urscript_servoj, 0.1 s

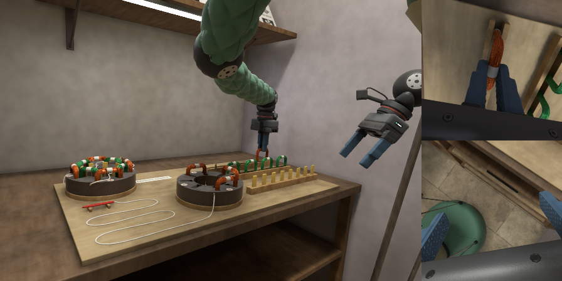R joints -24 22 -3 141 40 -86 -35, 414 -194 994, 27 47 -84, 86 -51 -1, 110. L joints 61 -7 -77 48 57 -82 -24, 862 -243 928, 0 0 -100, -98 -20 0, 12. Torso joints 930. Base. Camera -12 406 1115, 89 -42 -15, -42 -91 6
servoj([-0.4115, 0.3910, -0.0596, 2.4645, 0.7060, -1.5079, -0.6065]) # right
rq_move(0) # right
servoj([1.0612, -0.1224, -1.3386, 0.8406, 0.9996, -1.4324, -0.4263]) # left
rq_move(227) # left
set_torso([0.930])
set_base([0.000, 0.000, 0.0000])

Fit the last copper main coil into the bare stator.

servoj([-0.4112, 0.3909, -0.0600, 2.4652, 0.7055, -1.5088, -0.6057]) # right
servoj([1.0927, -0.0982, -1.3395, 0.9075, 1.0261, -1.4780, -0.3579]) # left
rq_move(255) # left
set_base([0.000, 0.000, 0.0003])
